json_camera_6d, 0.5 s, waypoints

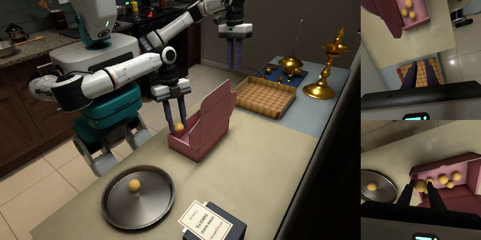R -8 24 820, 16 90 39, 89 -31 34, 40. L 226 -222 928, 11 87 48, -64 -31 70, 23. Camera 613, -5 -80 -60
{"right": {"position": [-0.008, 0.024, 0.820], "rotation": [-0.429, -0.294, 0.854, 0.888, -0.310, 0.340], "gripper": 0.040}, "left": {"position": [0.226, -0.222, 0.928], "rotation": [-0.757, 0.389, -0.526, -0.644, -0.307, 0.701], "gripper": 0.023}}

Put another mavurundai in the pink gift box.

{"right": {"position": [0.044, -0.019, 0.879], "rotation": [-0.702, -0.157, 0.695, 0.671, -0.474, 0.570], "gripper": 0.037}, "left": {"position": [0.226, -0.221, 0.927], "rotation": [-0.759, 0.389, -0.523, -0.641, -0.304, 0.705], "gripper": 0.023}}
